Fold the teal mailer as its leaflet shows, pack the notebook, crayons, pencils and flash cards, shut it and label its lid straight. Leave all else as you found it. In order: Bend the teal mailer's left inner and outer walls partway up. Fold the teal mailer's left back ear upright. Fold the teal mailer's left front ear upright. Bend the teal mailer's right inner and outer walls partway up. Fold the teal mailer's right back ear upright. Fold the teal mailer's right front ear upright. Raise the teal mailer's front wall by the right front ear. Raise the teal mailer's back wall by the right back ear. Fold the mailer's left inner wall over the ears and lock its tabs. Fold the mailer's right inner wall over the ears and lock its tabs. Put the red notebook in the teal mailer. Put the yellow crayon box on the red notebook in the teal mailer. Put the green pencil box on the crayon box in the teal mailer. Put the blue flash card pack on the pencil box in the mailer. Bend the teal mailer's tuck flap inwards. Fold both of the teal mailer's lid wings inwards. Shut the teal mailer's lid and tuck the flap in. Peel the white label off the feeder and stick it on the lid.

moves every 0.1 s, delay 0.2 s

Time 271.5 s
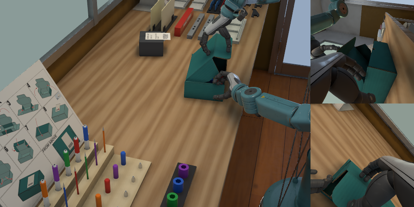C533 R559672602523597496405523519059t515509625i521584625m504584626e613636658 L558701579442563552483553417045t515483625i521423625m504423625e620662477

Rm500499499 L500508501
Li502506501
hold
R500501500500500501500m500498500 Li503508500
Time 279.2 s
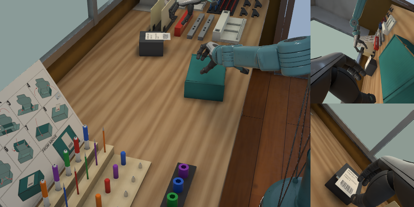C533 R528681695469595499405469497032t515523625i521570625m504570625e637638700 L544679588457582538501542409047t515484625i522423626m504422625e591620488

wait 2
R501501499
hold
R500501500
hold
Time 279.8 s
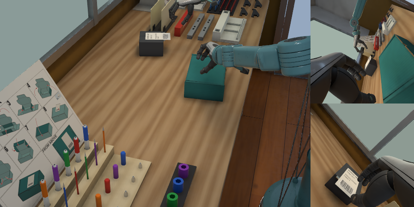C533 R528681695469595499405469497032t515523625i521570625m504570625e637638700 L544679588457582538501542409047t515484625i522423626m504422625e591620488

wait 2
R501500500
R501500501 B500498502
R502500502500501500500 L499500501500501500500 B499496505
R503500503499502500500 L498500502 B499495507
